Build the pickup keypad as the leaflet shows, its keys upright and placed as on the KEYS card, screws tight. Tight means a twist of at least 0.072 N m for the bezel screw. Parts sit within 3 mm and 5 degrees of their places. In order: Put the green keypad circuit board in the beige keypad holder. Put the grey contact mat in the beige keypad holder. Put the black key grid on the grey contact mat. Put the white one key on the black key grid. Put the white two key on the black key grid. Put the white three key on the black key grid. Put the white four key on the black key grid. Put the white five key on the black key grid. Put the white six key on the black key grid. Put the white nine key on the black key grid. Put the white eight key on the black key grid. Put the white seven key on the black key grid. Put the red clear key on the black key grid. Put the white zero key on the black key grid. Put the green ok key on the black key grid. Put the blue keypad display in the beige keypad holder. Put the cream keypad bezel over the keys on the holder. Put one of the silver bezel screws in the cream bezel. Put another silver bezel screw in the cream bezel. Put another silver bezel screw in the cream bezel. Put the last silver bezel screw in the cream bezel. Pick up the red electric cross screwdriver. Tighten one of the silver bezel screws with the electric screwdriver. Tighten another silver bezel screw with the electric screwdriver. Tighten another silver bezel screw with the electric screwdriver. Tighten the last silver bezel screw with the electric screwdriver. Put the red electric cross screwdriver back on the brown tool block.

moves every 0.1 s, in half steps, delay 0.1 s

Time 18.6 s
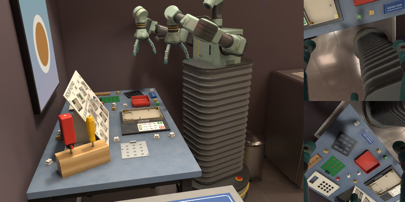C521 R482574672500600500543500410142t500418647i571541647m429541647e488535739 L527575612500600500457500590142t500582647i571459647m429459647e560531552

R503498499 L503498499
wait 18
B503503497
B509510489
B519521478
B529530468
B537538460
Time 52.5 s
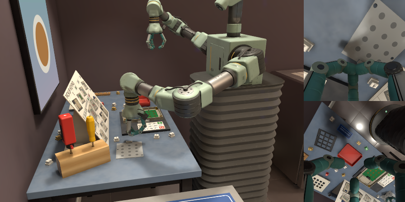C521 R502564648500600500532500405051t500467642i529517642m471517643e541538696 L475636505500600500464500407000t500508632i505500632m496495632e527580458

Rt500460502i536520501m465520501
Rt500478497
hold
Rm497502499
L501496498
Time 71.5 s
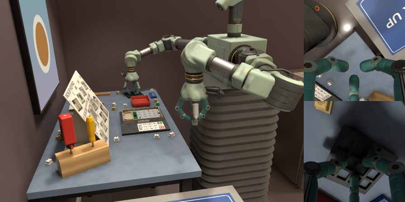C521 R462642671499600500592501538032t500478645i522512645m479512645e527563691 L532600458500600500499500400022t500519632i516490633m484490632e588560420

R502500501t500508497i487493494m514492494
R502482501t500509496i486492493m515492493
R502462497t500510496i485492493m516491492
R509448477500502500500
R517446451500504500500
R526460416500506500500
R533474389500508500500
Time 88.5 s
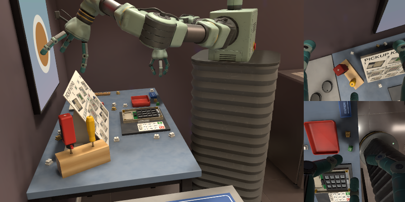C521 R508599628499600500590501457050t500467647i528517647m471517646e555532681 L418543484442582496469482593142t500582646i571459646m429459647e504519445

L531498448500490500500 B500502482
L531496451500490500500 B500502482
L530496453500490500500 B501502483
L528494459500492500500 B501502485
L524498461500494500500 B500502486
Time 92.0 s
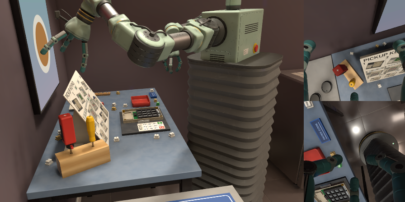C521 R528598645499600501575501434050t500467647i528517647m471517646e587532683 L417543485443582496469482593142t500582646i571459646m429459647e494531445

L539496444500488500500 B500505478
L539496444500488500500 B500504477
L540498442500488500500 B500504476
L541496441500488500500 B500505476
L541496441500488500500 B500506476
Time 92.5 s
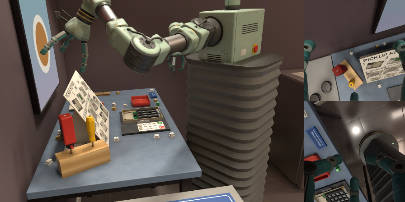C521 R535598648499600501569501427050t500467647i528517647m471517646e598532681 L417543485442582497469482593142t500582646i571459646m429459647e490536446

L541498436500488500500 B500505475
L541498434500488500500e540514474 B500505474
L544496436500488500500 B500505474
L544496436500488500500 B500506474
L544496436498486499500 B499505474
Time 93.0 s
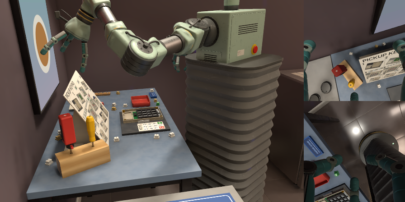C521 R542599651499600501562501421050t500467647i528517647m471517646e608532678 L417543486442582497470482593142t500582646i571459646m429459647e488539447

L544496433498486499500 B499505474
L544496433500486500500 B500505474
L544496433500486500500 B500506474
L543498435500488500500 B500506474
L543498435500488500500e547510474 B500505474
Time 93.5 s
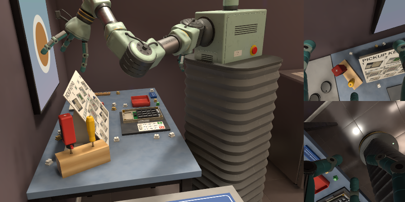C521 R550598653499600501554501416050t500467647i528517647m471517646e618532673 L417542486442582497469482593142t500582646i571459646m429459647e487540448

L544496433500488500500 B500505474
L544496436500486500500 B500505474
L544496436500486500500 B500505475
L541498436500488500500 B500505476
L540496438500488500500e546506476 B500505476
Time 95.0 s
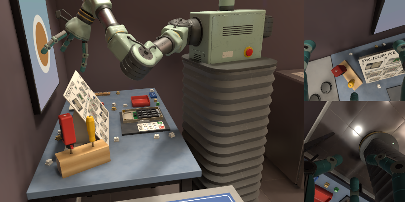C521 R570598656499600501532501405050t500467647i528517647m471517646e641532660 L417542486442581497469482593142t500582646i571459646m429459647e487543452

L528496459500492500500e531504487 B500503485
L526496462500492500500e523506491 B500503486
L522496464e523504491 B499503487
L520498468500494500500e524504490 B499503488
L519498469500494500500e520500492 B500502489
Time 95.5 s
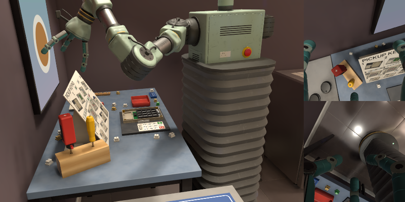C521 R576599656499600501527501404050t500467647i528517647m471517646e646532655 L417542486442581497470482594142t500582646i571459646m429459647e487544454

L518498474 B500502491
L516496480500496500500 B500502492
L515496481500496500500 B500502493
L512498482 B500501494
L510498485 B500501496
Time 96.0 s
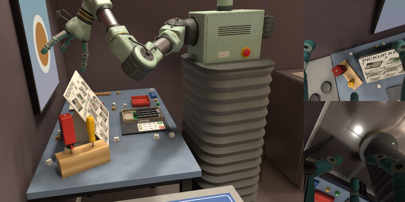C521 R578598656499600501524501403050t500467647i528517647m471517646e648532653 L417542486442581497469482593142t500582646i571459646m429459647e487545455

L508498488500498500500 B500500497
Le495504504
L505496496
hold
hold
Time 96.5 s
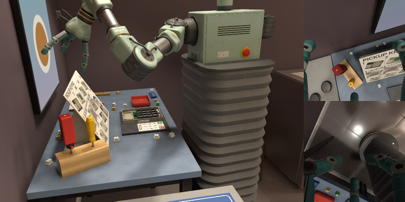C521 R579598656499600501523501403050t500467647i528517647m471517646e649532653 L418542485442582496469482593142t500582646i571459646m429459647e487545455

hold
hold
L497504493509486497500t500491500i493504500m507504500
L489510488522468493500t500487500i489506500m510506500e494488501
L478520482536444486500t500488500i490506500m509505499e494476498
L471526478546426483500t500492500i491506500m509505499e491464499
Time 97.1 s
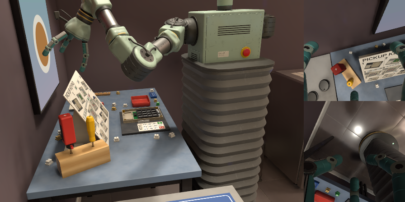C521 R579598656500600501523501403050t500467647i528517647m471517646e649532653 L417543485444583496463479590133t500574647i565463647m435463647e487545455

L467532475548414480500t500494500i490506500m509505500e488458499
L465532473549408478500t500495500i490506500m510506500e484454501
L465532473546406479500t500495500i490505500m511506500e479454505
L465534473542402478500t500494500i490505500m510506500e478452507
L465534473536400479500t500493500i490506500m510506500e469456513
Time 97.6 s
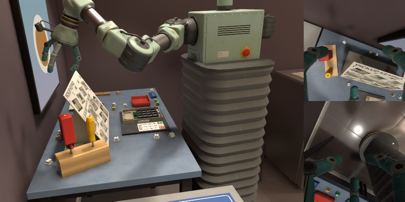C521 R579599656500600501523501403050t500467647i528517647m471517646e649532653 L410550480460591497417465543104t500563647i550471647m449471647e485537455

Re497498501 L463534472534400479500t500492500i490506500m510506500e464460517
Re497500501 L463532472529398479500t500491500i490506500m510506500e458466522
L464534471526398479500t500491500i490506500m510506500e453468526
L465538473522396479500t500492500i489506500m510506500e447472531
L465542473518398478500t500489500i489506500m511506500e443476536
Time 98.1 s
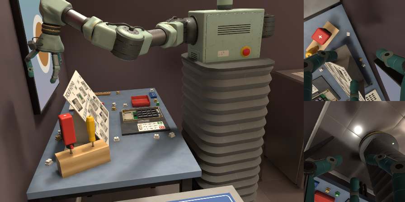C521 R579599656500600501523501403050t500467647i528517647m471517646e649531653 L402558475478598497407478469073t500550647i536479647m464479647e477528459

L462558474513400477500t500488500i489506500m511506500e439486543
L462576474509408480500t500488500i495503500m510505500e438506545
L466598479506428485500t500488500i495503500m505503500e447524539
L471614485501452491500t500488500i496502500m503502500
L478626490501476496500t500497499i495503498m505503498
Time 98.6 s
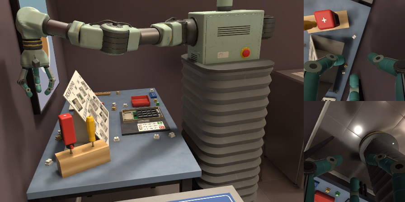C521 R579598656499600501523501403050t500467647i528517647m471517646e649532653 L395572470496600498447496415042t500534647i524486647m478487647e466527467

L485628494t500489496i483510492m516510492
L492622497t500498499i497502499m502501499
L498616499t500488497i489507495m510506495
L501612498499500502500t500502502i508495504m492495504
L503610499t500499500i499500500m501500500
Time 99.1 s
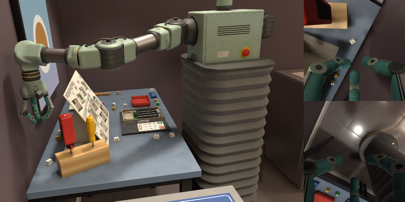C521 R579598656500600501523501403050t500467647i528517647m471517646e649532653 L391599469499600498456498410019t500522645i513493643m487492643e462541471

L501610498t500504503i509495504m491495504
L503608499
L503596499t500501501m495497502
L503578499
L503548499
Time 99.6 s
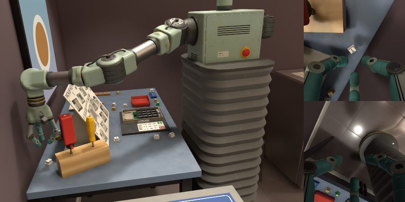C521 R579598656500600501523501403050t500467647i528517647m471517646e649532653 L391624469499600497456497410030t500523647i520489647m480489646e461556476

hold
hold
hold
hold
hold
hold
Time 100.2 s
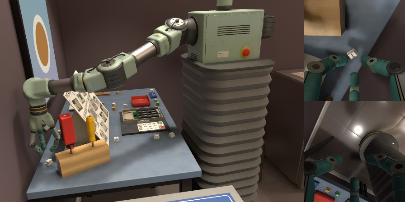C521 R579598656500600501523501403050t500467647i528517647m471517646e649532653 L391628469498600497456497410030t500523646i520489647m480489646e461558477

L504496498
hold
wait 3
L502512501500498500500
L502530501
L503550502
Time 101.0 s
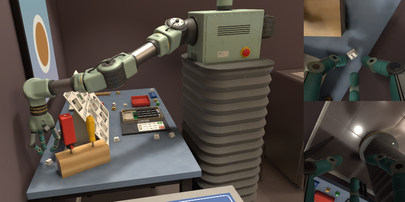C521 R579598656499600501523501403050t500467647i528517647m471517646e649532653 L391629469499600497457497410030t500523646i520489647m480489646e461558477

L504560501
L504554501
L503542499
L503522499
hold
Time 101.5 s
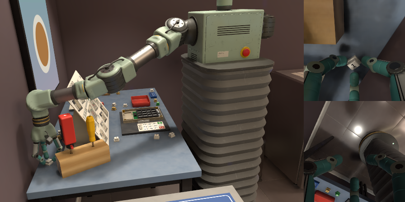C521 R579598656500600501523501403050t500467647i528517647m471517646e649532653 L391640470499600497457497410030t500523646i520489647m480489646e460564482

L503500499
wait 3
Lt500492500i495503500m504502500
Lt500490500
Lt500495500m504502500
Lt500496500i495503500m504503500
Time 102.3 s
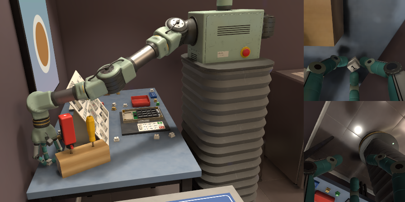C521 R579598656500600501523501403050t500467647i528517647m471517646e649532653 L391641470499600497457497410023t500517647i517490647m482490647e459564483

Li496502500m504503500
Lt500499500i499501500m502501500
Lt500497498i496502497m504502497
Lt500495497i493504495m506503496
Li493504496
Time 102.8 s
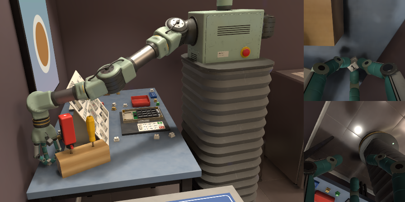C521 R579598656500600501523501403050t500467647i528517647m471517646e649532653 L391641470499600497457497410016t500514647i514492647m485492647e459564483

Li492504497m506503498
Lt500496499
hold
Lm507502497
hold
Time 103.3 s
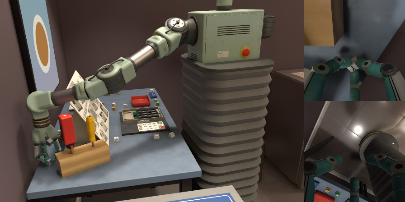C521 R579598656500600501523501403050t500467647i528517647m471517646e649532653 L391641470499600497457497410014t500513646i513493647m486493646e459564483

L502484497
L504464498
L504432498
L506402499
L507378500
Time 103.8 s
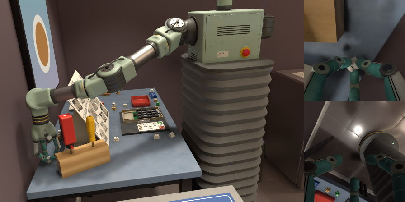C521 R579598656500600501523501403050t500467647i528517647m471517646e649532653 L391635469498600497457497410014t500513646i513493647m486492646e461560478

L507366500
L507364500
L506364502
L509364501
L511362502
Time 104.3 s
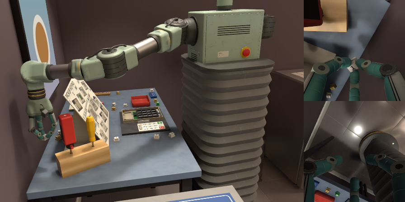C521 R579598656500600501523501403050t500467647i528517647m471517646e649532653 L392608470498600497457497410014t500513646i513493647m486492646e464542470

L513362502e507418486
L514364500e506422492
L513378499
L510398500
L507432500
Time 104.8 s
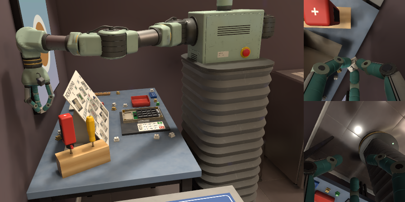C521 R579598656499600501523501403050t500467647i528517647m471517646e649531653 L394580470498600497457497410014t500513646i513493647m486492646e465526467

L506462499
hold
L504494498
hold
hold
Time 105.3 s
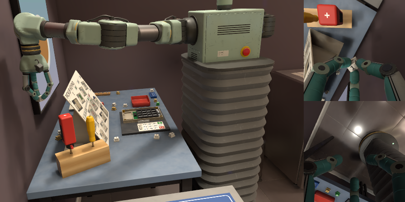C521 R579598656500600501523501403050t500467647i528517647m471517646e649531653 L395574470499600497457497410014t500513646i513493647m486492646e466522468

Li491503496m507501497
hold
R513492499t500505500i496497500m507496500 L510496510500502500500
R531484497m508495500 L525492527503508499500
R558470496t500505500i495497500m504498500 L545486555503516499500
R585456493t500505500i495497500m504498500 L564480580504524498500
R605446492t500501500i498499500m501499500 L575480603504536498500e529502479
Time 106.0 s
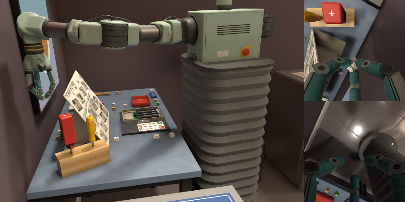C521 R582597656500600501523501403039t500472647i525514647m477513646e653530652 L397574474499600498454498411014t500512646i513492647m486492646e468522466

R615442492t500505498i494496497m507496497 L577484614504546498500e519502486
R617440493498500499500t500502500i498499500m501499500 L567490621504556498500e505508496
R615440492t500506499i493496498m506496498 L556496623501564498500e491504506
R615438492t500510496i488493495m511494495 L546500627501572498500e473504518
R615440492t500499501i501501501m498501501 L542504629501576498500
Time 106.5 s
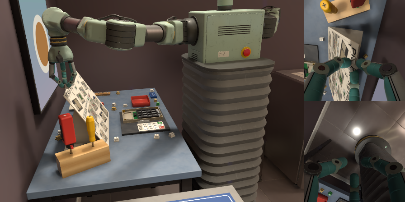C521 R607584654499600501523501403025t500479646i518510645m483510645e679521640 L413571500499600500424499435014t500512646i513492647m486492646e471523463

R615440492 L541504628501578498500
R615442492 L541506628501580498500
R605446492498500499500 L542506626501580498500
R587456494 L540504625502580501500e441500554
R559470495 L540504625502580501500e438502562
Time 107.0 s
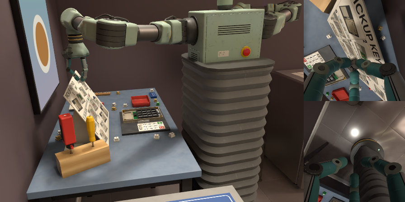C521 R628573652499600501523501403030t500477647i520512647m480511646e694517627 L420573524500600500402500481014t500512646i513492647m486492646e463522470

R531484497 L541506628502580501500e435508567
L544508627501580498500e431506579
R503494499 L546506624501578498500e433504583
L550508622501578498500e435506591
L556508619500578500500t500498499m508501497
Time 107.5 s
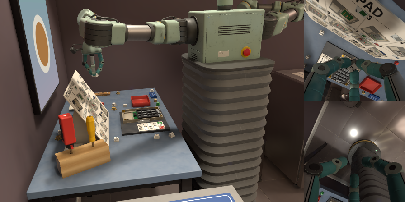C521 R636569652500600500523500403031t500477647i520512647m480512646e699517621 L429574551500600500407500538014t500512646i513492647m486492646e450523484

L560508617502580501500
L564508615502580501500
L568510613501578498500
L573512613501578498500i491503496
L575512610500578500500
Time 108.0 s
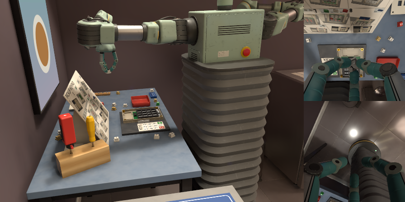C521 R636569652500600500523500403031t500477647i520512647m480512646e699517621 L443577578500600500447500585014t500513646i513493647m486492646e437526511

L579514608502578501500
L585514602500576500500
L589514600501576498500
L594514596500576500500
L596514593502574501500e507524645
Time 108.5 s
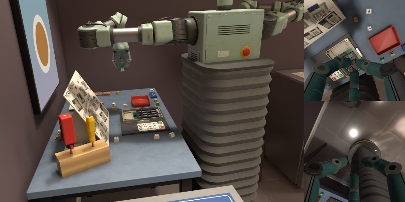C521 R636569652500600500523500403031t500477647i520512647m480512646e699517621 L458580598500600500495500600014t500513646i513492647m486492646e432531534

L601516589502572501500e517518645
L604518586501570498500
L609518582501570498500
L611518579501570498500
L613520576502570501500i491502496
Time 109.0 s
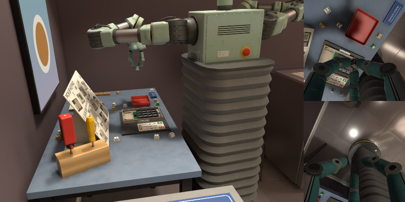C521 R636569652500600500523500403031t500477647i520512647m480512646e699517621 L479584617500600500546500589014t500513646i513492647m486492646e436536563

L614520574502568501500
L614520574500566500500
L614520571501566498500
L614520571501566498500t500498499
L614520571501568498500
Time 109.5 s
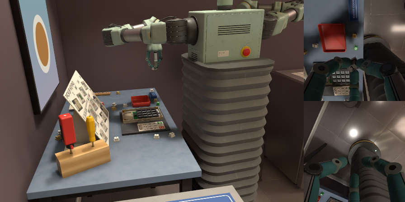C521 R636570652500600500523500403031t500477647i520512647m480512646e699517621 L503589633499600500583501556014t500513646i513492647m486492646e449538590

L603518566501562498500
L585514553500552500500
L558508535502534501500
L531502519503518499500
hold
